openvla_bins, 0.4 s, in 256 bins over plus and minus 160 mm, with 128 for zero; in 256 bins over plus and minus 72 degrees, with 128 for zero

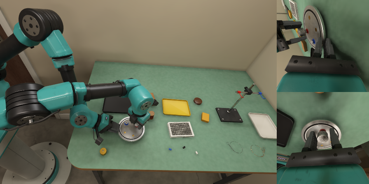R -4 155 752, -8 67 74, 74 54 -40, 39. L -112 181 750, 75 41 52, -66 53 53, 10. Camera 708, 9 -67 -74

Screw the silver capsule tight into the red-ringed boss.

128 128 127 128 128 128 96 128 128 128 128 128 128 20
